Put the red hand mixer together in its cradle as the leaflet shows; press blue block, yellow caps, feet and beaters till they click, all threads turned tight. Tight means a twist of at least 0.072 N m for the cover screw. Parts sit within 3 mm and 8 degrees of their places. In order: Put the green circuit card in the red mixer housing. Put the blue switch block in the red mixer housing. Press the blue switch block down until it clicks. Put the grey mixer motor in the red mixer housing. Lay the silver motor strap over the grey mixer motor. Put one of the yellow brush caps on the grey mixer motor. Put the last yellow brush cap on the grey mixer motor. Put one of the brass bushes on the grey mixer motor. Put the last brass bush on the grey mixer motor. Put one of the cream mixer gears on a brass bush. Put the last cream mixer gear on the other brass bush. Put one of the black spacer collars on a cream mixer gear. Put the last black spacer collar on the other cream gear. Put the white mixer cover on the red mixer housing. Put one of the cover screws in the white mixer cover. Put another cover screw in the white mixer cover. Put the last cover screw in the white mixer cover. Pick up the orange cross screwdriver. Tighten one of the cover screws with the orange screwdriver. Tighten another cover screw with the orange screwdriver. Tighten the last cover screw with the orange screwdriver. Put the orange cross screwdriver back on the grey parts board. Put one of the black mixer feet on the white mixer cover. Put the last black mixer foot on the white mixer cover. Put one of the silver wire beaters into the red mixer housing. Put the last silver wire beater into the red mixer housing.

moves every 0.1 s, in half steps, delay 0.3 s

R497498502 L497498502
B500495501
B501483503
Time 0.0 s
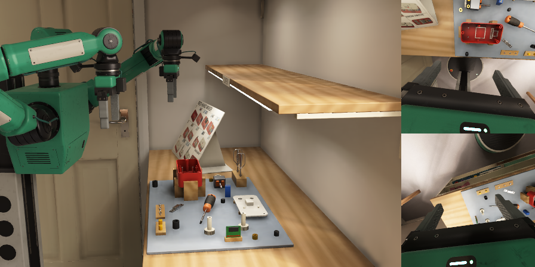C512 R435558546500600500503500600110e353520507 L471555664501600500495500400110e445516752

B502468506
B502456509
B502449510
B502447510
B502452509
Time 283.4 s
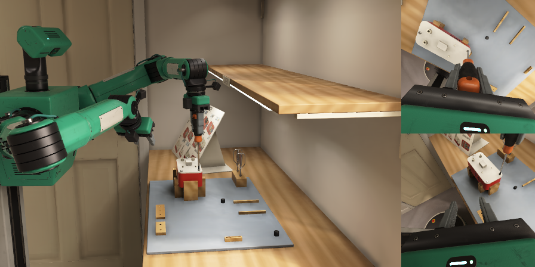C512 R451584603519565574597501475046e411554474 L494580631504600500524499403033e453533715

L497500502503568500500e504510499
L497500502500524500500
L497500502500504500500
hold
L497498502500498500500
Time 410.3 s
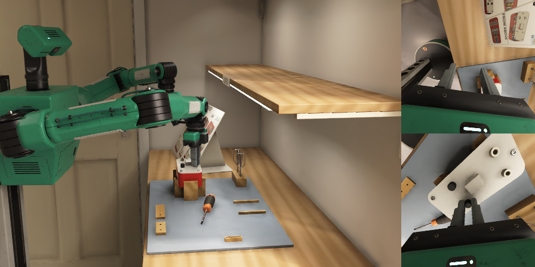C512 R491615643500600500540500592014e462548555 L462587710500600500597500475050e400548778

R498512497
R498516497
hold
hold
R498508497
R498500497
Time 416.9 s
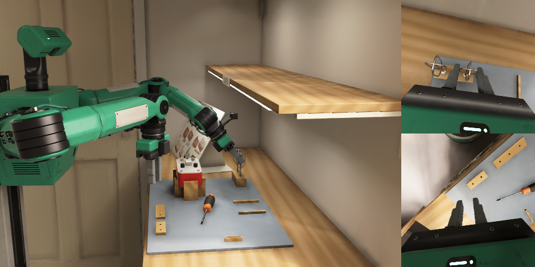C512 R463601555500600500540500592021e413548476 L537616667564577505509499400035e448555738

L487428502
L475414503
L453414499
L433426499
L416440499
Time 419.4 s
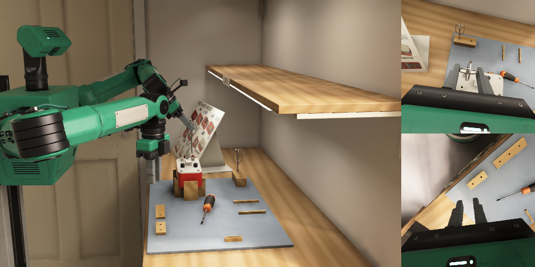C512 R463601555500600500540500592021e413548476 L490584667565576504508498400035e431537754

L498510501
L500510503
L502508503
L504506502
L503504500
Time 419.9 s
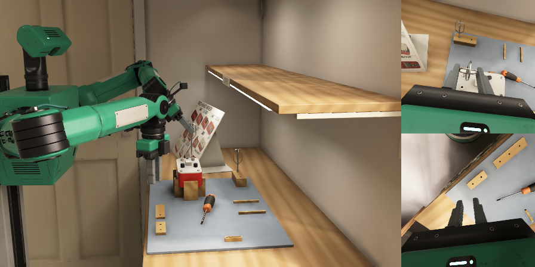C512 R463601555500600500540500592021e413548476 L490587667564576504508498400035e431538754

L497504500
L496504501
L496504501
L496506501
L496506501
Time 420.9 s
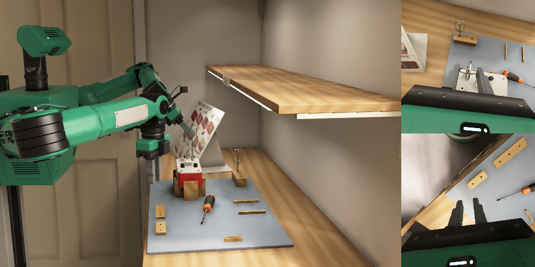C512 R463601555500600500540500592021e413548476 L490590667565576504508498400035e432540754

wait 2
L496502501
L496508501
L498512501
L498516501
L498516501
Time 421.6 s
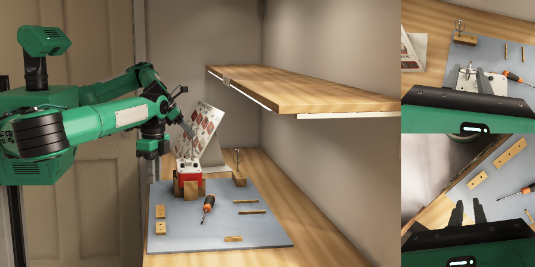C512 R463601555500600500540500592021e413548476 L490590667565576504508498400035e432540754

L497514502
L497518502
L497522502
hold
L498514501
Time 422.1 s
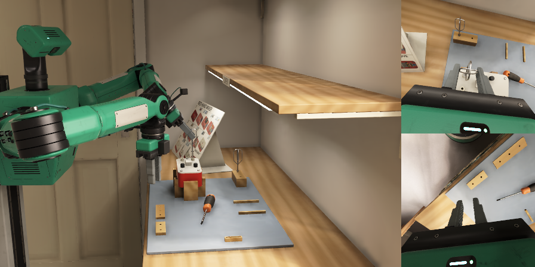C512 R462601555500600500540500592021e413548476 L490592667566575504508498400035e432541754

L498504501
L497496502
hold
hold
L496496501
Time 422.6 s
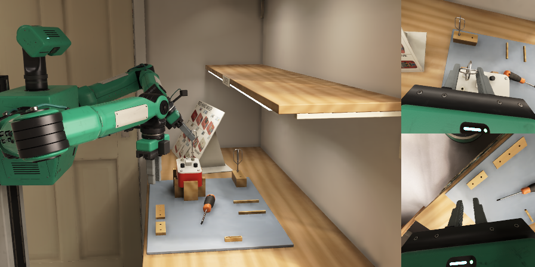C512 R463602555500600500540500592021e413548476 L490593667565576504508498400035e433542754

hold
hold
L498498501500500500510
L498496501500500500508
hold
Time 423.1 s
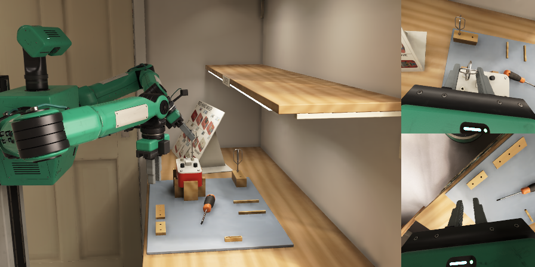C512 R463601555500600500540500592021e413548476 L490593667565576504508498400035e433542754

hold
L498496501500500500507
L498476501
L498456501
L497448500
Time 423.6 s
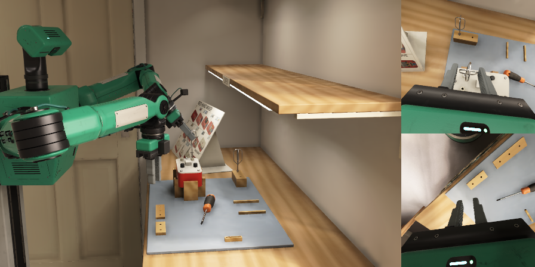C512 R463601555500600500540500592021e413548476 L490593667565576504508498400045e432541754

L498450501
L510462507501502502500
L526476516500504503500
L551492527501508504500e491506511
L571504538501510504500e494514512
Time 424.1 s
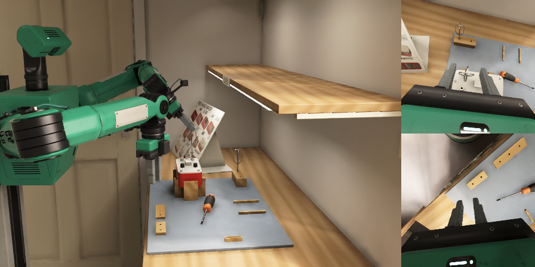C512 R463601555500600500540500592021e413548476 L491581667565576504508498400050e430537754

L586516544501510504500e500522510
L590528544500508507500
L593540537502508506500
L590548529501508504500
L584558518501506502500
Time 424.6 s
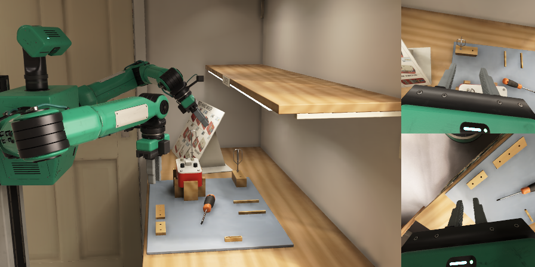C512 R463601555500600500540500592021e413548476 L508582676561580500500499400050e430541757

L576564510500504500500
L557562501
L538550498
L517528496
hold
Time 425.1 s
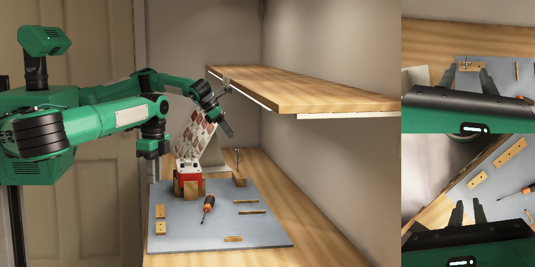C512 R463601555500600500540500592021e413548476 L532597682557582497495500400050e438550751

L497498500500500500500
hold
hold
hold
hold
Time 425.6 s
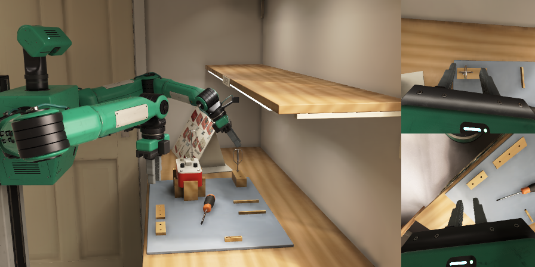C512 R463601555500600500540500592021e413548476 L535603681557582497495500400050e439551750

L498512504500498500500e504500495
L499530506500494500500
L500540503
L498544501
L497542502
L496536501
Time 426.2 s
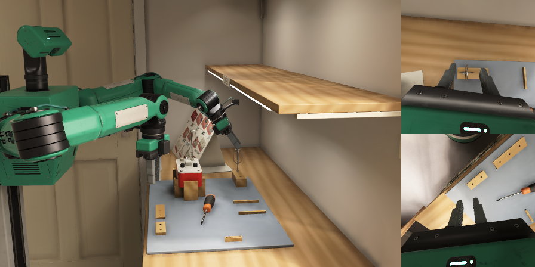C512 R463601555500600500540500592021e413548476 L535607682557582498497500400050e440553749

L497520500
hold
hold
L498496501500500500460
L498498501500500500460
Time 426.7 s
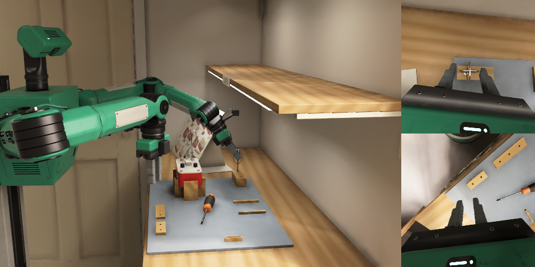C512 R463601555500600500540500592021e413548476 L536616682557582498497500400050e441556749

L498498501500500500460
L497498502500500500490
L497498502500500500490
L497498502502500499490
hold
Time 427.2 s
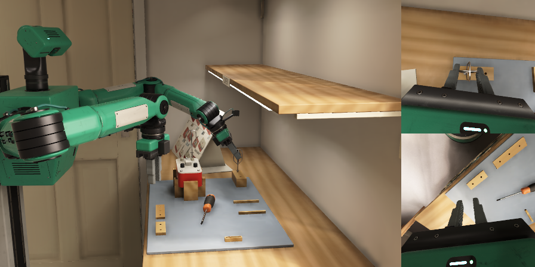C512 R463601555500600500540500592021e413548476 L536616681557582498497500400035e440556749

hold
hold
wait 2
L498480501
L498462501
L498450501
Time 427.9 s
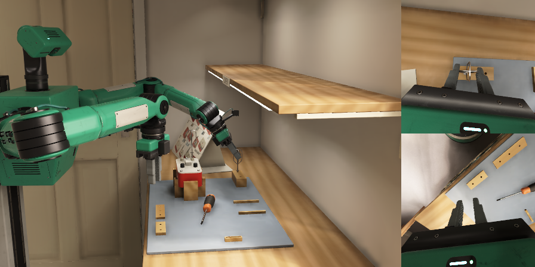C512 R463601555500600500540500592021e413548476 L535616681558582498497500400035e440556749

L496446505
L487434519
L473426534
L453420538e460468536
L437422533e453466538
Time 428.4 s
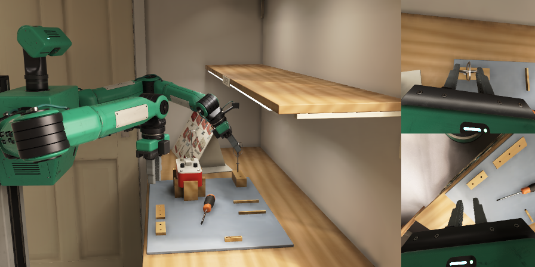C512 R463601555500600500540500592021e413548476 L535605682558582499497500400035e438551751

L422428519
L411440507
L405450494
L398460484
L397470473
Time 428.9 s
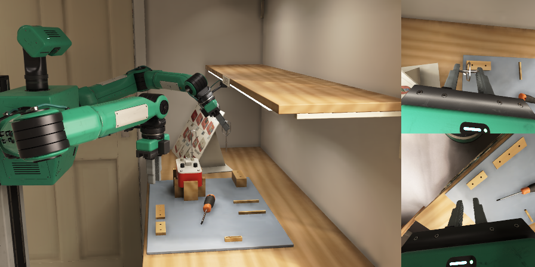C512 R463601555500600500540500592021e413548476 L520585690558581498497500400035e425544762

L400478463e481480508
L404486451500502503500e495476496
L411494441e508476487
L431500434
L454504432
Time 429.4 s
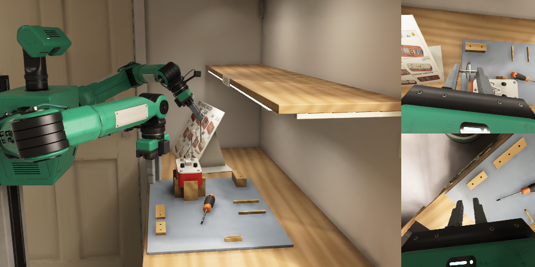C512 R463601555500600500540500592021e413548476 L493576683558581498497500400035e418539766

L477508443
L491514457
L498526480
L497536495
L496526501
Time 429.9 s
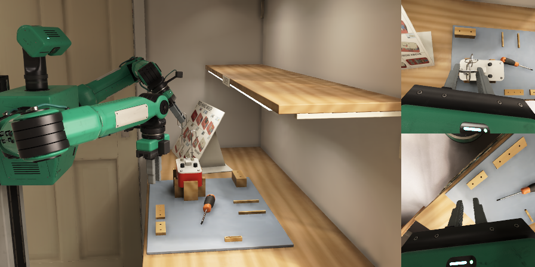C512 R463601555500600500540500592021e413548476 L480578667557582498496500400035e426534757

L498508501
hold
hold
hold
L492500503499500498500
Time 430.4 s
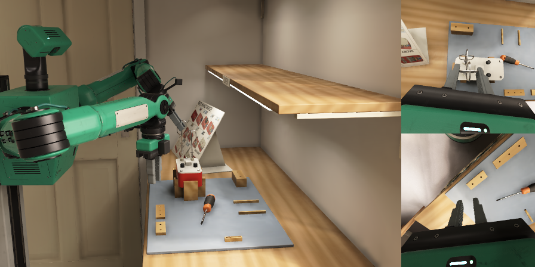C512 R463601555500600500540500592021e413548476 L480583665557582498496500400035e428536757

L490500503496498498500
L491504501
L496508501
L498510501
L498510501
L498508501
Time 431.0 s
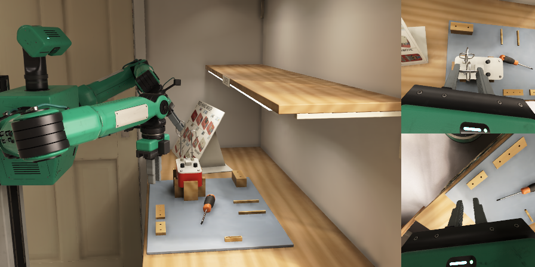C512 R463601555500600500540500592021e413548476 L479584665558582497497498400035e427537758

L500508503e500498497
L501508502
L503506500
L503504500
L498504501
